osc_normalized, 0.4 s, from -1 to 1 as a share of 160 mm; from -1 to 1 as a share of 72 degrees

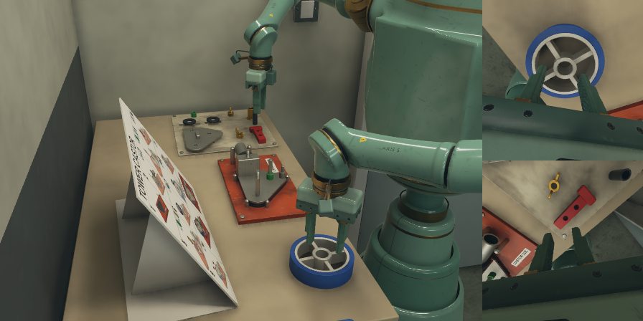R 271 -414 109, 0 0 -100, -78 -63 0, 29. L 448 133 56, 0 1 -100, 54 -84 -1, 49. Base. Camera 938 689 625, -42 -77 -47, -88 48 0

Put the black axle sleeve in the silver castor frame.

[-0.220, -0.474, -0.059, -0.001, 0.000, -0.147, 0.47, 0.000, 0.000, 0.000, 0.000, 0.000, 0.000, 0.11, 0.000, 0.000, 0.000]
